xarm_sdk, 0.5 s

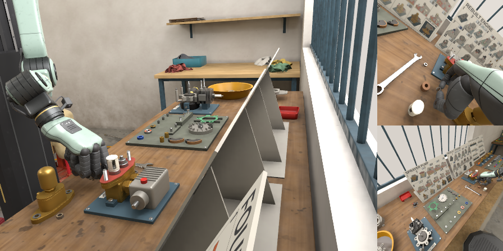R 484 -330 17, 2 -2 -100, 100 -9 2, 0, tips 22 42 129, 24 69 131, 8 53 78, -13 51 69. Base. Camera 936 -872 363, -32 89 -32, 95 31 -7
arm.set_servo_cartesian([484.4, -330.4, 17.0, 178.6, 0.7, 84.5])
arm.set_gripper_position(0)
arm.move_thumb(22.2, 42.3, 128.7)
arm.move_index(24.4, 69.1, 130.8)
arm.move_middle(8.3, 53.4, 78.0)
arm.move_ring(-13.4, 50.8, 69.3)
base.move(0.0, 0.0, 0.0)

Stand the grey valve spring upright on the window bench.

arm.set_servo_cartesian([478.3, -322.0, 10.7, 178.3, -18.1, 84.7])
arm.set_gripper_position(3)
arm.move_thumb(22.5, 44.3, 127.7)
arm.move_index(24.8, 67.0, 129.6)
arm.move_middle(8.3, 52.9, 80.8)
arm.move_ring(-13.4, 50.1, 71.1)
